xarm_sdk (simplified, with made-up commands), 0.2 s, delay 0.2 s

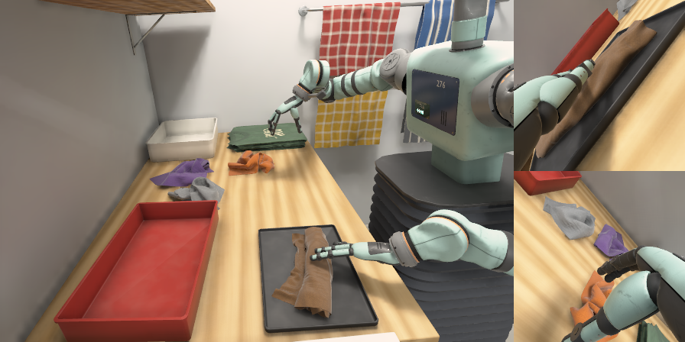R 443 -223 954, 0 0 -100, 100 0 0, 78, tips 13 -6 105, 18 85 106, 3 84 105. L 379 250 777, 32 -9 -94, -90 27 -33, 26, tips 47 -87 63, 23 -122 80, 4 -129 86. Base. Camera 585 715 1258, -4 -90 -43, -100 6 -5
right.set_servo_cartesian([443.3, -222.8, 954.0, -180.0, -0.1, 89.7])
right.set_gripper_position(823)
right.move_thumb(12.6, -6.1, 104.6)
right.move_index(17.7, 84.6, 105.5)
right.move_middle(3.4, 84.4, 105.2)
left.set_servo_cartesian([379.5, 250.1, 777.4, -160.8, 0.1, -106.7])
left.set_gripper_position(270)
left.move_thumb(46.7, -87.2, 62.9)
left.move_index(22.9, -122.0, 79.9)
left.move_middle(3.6, -128.8, 85.8)
base.move(0.0, 0.0, 0.0)

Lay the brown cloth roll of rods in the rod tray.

right.move_thumb(12.7, -6.3, 104.3)
right.move_index(17.6, 84.8, 104.8)
right.move_middle(3.5, 84.2, 105.3)
left.set_servo_cartesian([380.0, 250.1, 769.0, -160.9, 0.1, -106.7])
left.move_thumb(46.6, -87.3, 63.0)
left.move_index(23.1, -122.3, 80.1)
left.move_middle(3.6, -128.9, 85.7)
base.move(0.2, 0.0, 0.0)
